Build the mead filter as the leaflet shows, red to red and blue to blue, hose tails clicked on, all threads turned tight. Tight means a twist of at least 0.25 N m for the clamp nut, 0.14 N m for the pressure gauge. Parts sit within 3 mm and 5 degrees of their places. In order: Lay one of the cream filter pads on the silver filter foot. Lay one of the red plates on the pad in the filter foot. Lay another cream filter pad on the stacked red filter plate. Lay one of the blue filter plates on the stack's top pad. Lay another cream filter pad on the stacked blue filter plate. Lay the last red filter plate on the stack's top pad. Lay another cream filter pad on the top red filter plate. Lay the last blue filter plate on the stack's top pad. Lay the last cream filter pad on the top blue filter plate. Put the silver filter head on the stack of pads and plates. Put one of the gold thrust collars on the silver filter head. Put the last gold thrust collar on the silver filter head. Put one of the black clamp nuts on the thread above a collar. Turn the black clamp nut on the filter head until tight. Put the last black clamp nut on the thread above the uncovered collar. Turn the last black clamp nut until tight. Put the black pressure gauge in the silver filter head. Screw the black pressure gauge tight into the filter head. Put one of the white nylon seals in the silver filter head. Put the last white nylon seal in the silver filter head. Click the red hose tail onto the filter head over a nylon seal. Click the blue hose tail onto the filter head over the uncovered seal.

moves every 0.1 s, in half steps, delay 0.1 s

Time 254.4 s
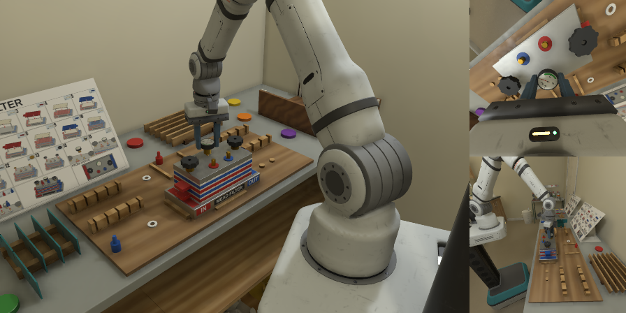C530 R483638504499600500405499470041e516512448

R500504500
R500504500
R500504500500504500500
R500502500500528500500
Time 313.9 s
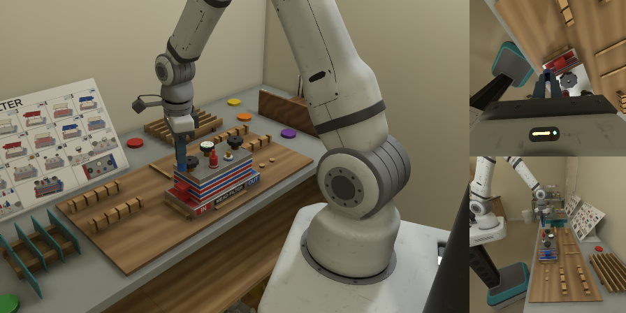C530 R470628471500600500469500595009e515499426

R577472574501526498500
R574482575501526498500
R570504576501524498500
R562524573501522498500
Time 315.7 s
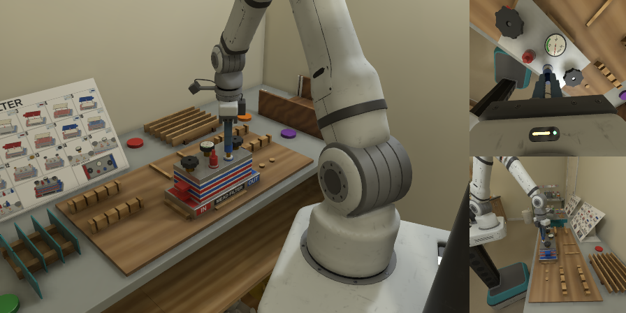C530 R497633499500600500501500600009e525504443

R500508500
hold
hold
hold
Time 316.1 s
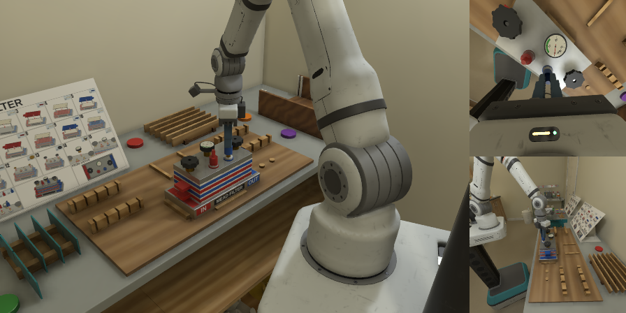C530 R497634500500600500501500600009e524505444

R500500500
R500504500
R500510500
R500514500
R500516500
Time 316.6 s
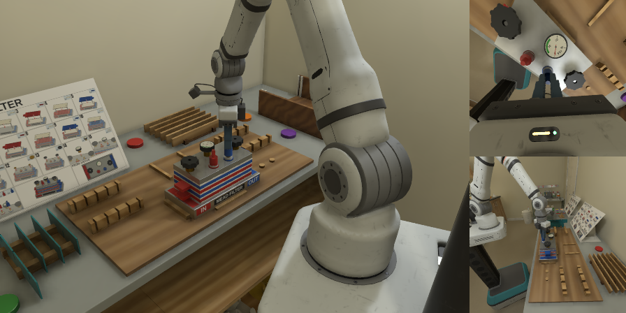C530 R497636500500600500501500600009e524506445

R500518500
R500520500
R500526500
R500528500
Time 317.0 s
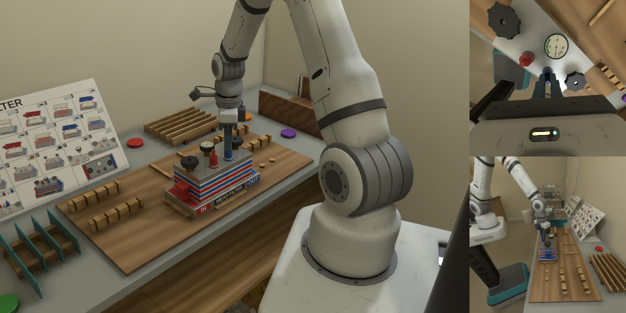C530 R497637499500600501501499600009e524507446

hold
R499528502
hold
hold
R499522502
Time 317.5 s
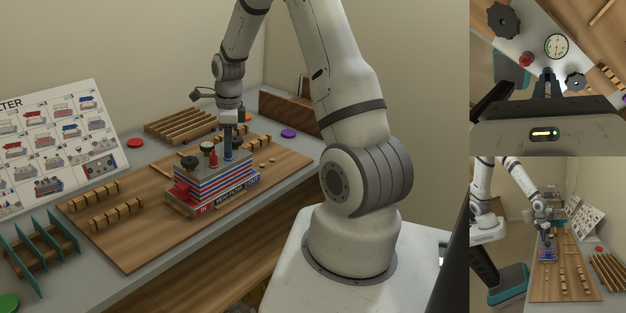C530 R497638499500600501501499600010e523507446

R499520502
R499510502
R500502500
R500498500
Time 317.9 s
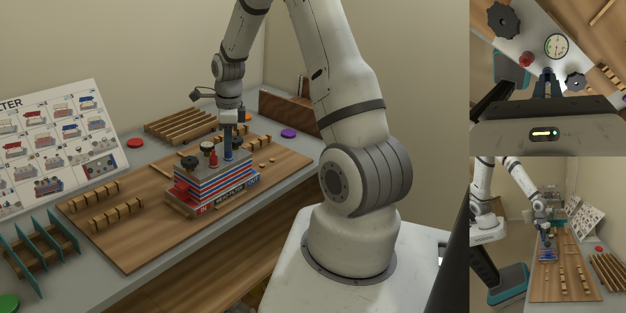C530 R497637499500600500501500600010e523507446

R500496500
hold
hold
R500498500
R500500500500500500513
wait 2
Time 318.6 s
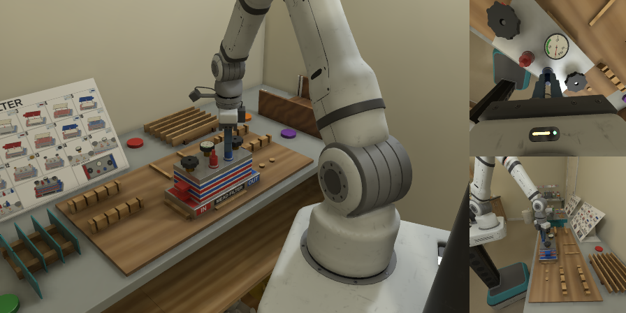C530 R497637499500600500501500600011e524507446

hold
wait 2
R500494500
R500486500500500500503
R503468499
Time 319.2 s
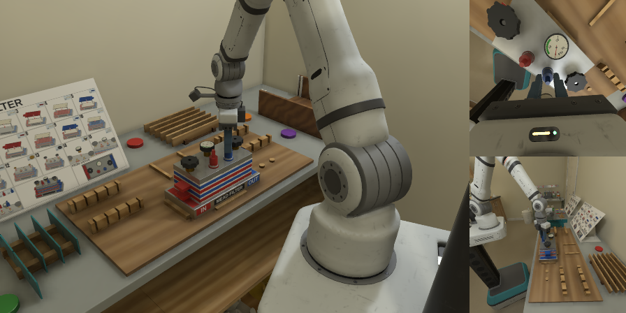C530 R497637499500600500501500600023e524507445

R505452498500500500516
R512444496
R517442496500500500518
R520442493
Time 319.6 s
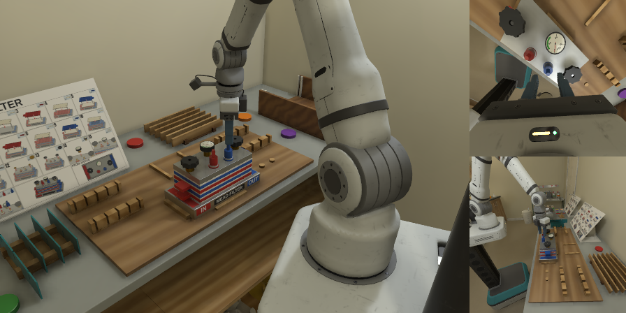C530 R498628499500600500501500600039e527502440

R521444491500500500519
R521444491
R520446493498500499516
R520450493
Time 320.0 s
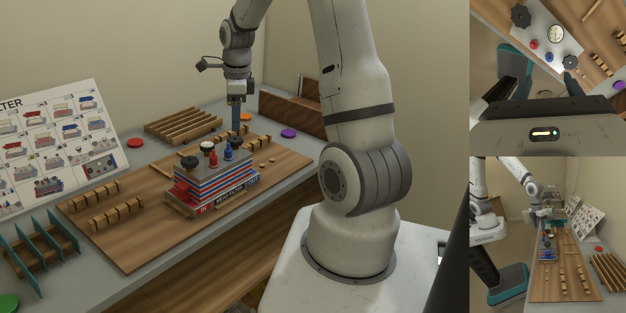C530 R503615497499600501501499600066e532496432

R517456494500500500505
R513470494
R506484496
hold
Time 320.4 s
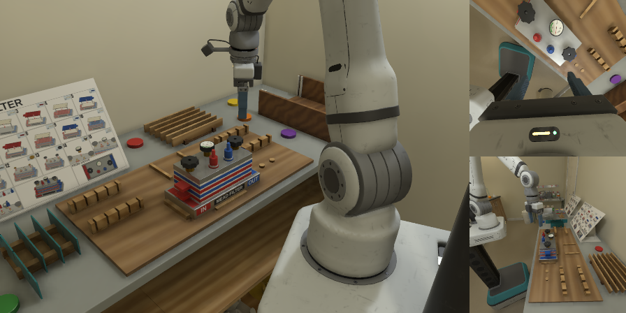C530 R506606496499600500501500600080e536493426

R500498500
hold
hold
hold
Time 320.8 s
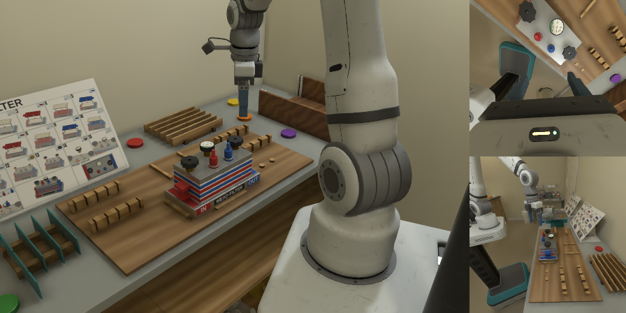C530 R506605496500600500501500600080e536493425

hold
hold
hold
hold
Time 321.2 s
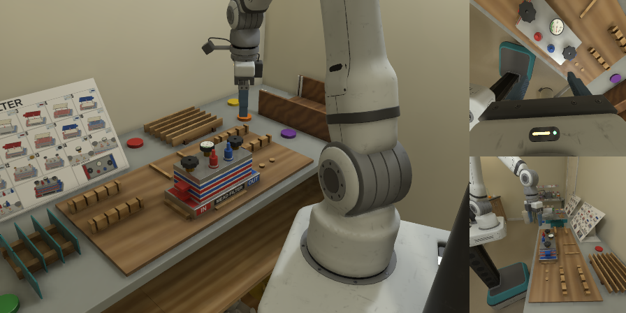C530 R506605496500600500501500600080e536493425

hold
hold
hold
hold
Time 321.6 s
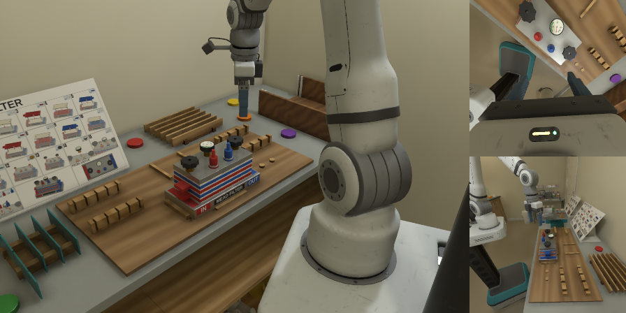C530 R506605496500600500501500600080e536493425

done
